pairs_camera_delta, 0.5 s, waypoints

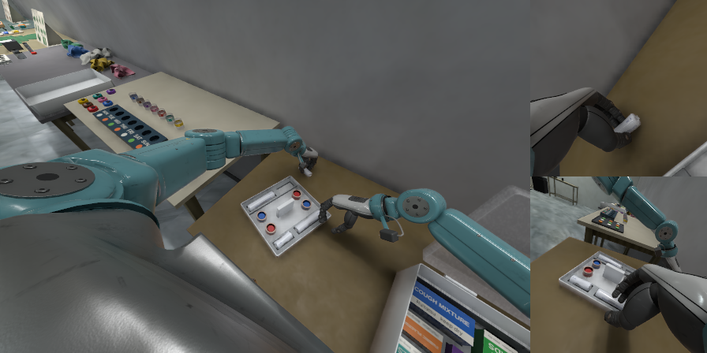R 188 140 520, -28 75 60, -57 -63 52, 27, tips 15 26 124, 22 67 125, 4 68 125. L 177 -31 770, -1 65 76, -84 42 -36, 18, tips 15 -30 124, 21 -63 126, 4 -64 125. Base. Camera 592, 0 -64 -77

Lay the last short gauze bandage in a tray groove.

R: position x=+0 y=+0 z=+0 rotation rx=+0.3 ry=+0.0 rz=+0.0 grip=-1 thumb thumb_x=+0 thumb_y=+1 thumb_z=+0 index index_x=+0 index_y=+0 index_z=+0 middle middle_x=+0 middle_y=+0 middle_z=+0 | L: position x=-4 y=-20 z=-31 rotation rx=+1.1 ry=+5.1 rz=+7.6 grip=-4 thumb thumb_x=+0 thumb_y=-3 thumb_z=-1 index index_x=+0 index_y=+2 index_z=-1 middle middle_x=+0 middle_y=+0 middle_z=-1 | base forward=-1 left=+0 turn_left=+0.0
